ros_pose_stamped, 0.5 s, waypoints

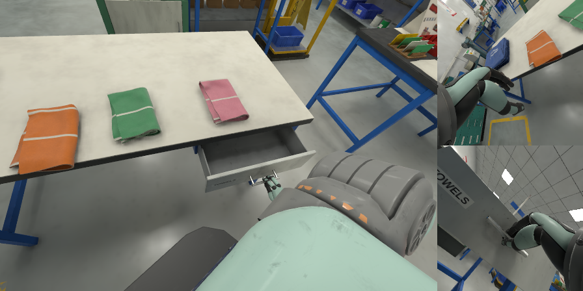R 164 -420 694, 80 -37 -47, 43 -20 88, 0, tips 13 36 104, 18 45 105, 4 44 104. L 431 238 1002, 0 0 -100, -100 0 0, 40, tips 13 -13 104, 18 -65 105, 3 -66 105. Base. Head -43 49. Camera 140 -55 1307, 34 -45 -83, -67 -73 12
right_pose: {position: {x: 0.1643, y: -0.4198, z: 0.6943}, orientation: {x: 0.723, y: 0.461, z: 0.277, w: 0.434}}
right_gripper: {position: 0.0000}
right_thumb: {thumb_x: 0.0130, thumb_y: 0.0358, thumb_z: 0.1042}
right_index: {index_x: 0.0178, index_y: 0.0446, index_z: 0.1052}
right_middle: {middle_x: 0.0043, middle_y: 0.0443, middle_z: 0.1042}
left_pose: {position: {x: 0.4306, y: 0.2384, z: 1.0025}, orientation: {x: 0.706, y: -0.708, z: 0.000, w: 0.001}}
left_gripper: {position: 0.0399}
left_thumb: {thumb_x: 0.0127, thumb_y: -0.0129, thumb_z: 0.1043}
left_index: {index_x: 0.0175, index_y: -0.0652, index_z: 0.1050}
left_middle: {middle_x: 0.0034, middle_y: -0.0657, middle_z: 0.1051}
base: {forward: 0.0000, left: 0.0000, turn_left: 0.000}
head: {pan: -0.751, tilt: 0.851}

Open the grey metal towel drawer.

right_pose: {position: {x: 0.1169, y: -0.3974, z: 0.6959}, orientation: {x: 0.723, y: 0.461, z: 0.277, w: 0.434}}
right_thumb: {thumb_x: 0.0180, thumb_y: 0.0619, thumb_z: 0.0912}
right_index: {index_x: 0.0158, index_y: 0.0274, index_z: 0.0963}
right_middle: {middle_x: 0.0033, middle_y: 0.0393, middle_z: 0.1022}
left_pose: {position: {x: 0.4303, y: 0.2387, z: 1.0026}, orientation: {x: 0.706, y: -0.708, z: 0.001, w: 0.001}}
left_gripper: {position: 0.0407}
left_thumb: {thumb_x: 0.0131, thumb_y: -0.0125, thumb_z: 0.1047}
left_index: {index_x: 0.0178, index_y: -0.0661, index_z: 0.1056}
left_middle: {middle_x: 0.0035, middle_y: -0.0660, middle_z: 0.1048}
head: {pan: -0.749, tilt: 0.851}
